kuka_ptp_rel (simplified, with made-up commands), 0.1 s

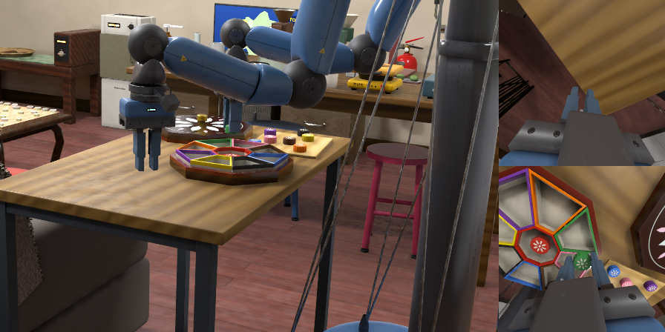R joints -41 19 84 -1 -103 -16, 436 89 84, 0 -1 -100, 84 -55 1, 33. L joints 58 5 105 0 -110 -86, 280 540 100, 0 0 -100, -47 -88 0, 16. Torso joints 681. Base. Camera -706 1531 480, 58 -77 -26, -79 -61 5

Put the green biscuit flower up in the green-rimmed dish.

R: PTP_REL {A1 -0.46, A2 1.98, A3 -3.11, A4 0.02, A5 0.71, A6 -1.08}
R: GRIP(32.0)
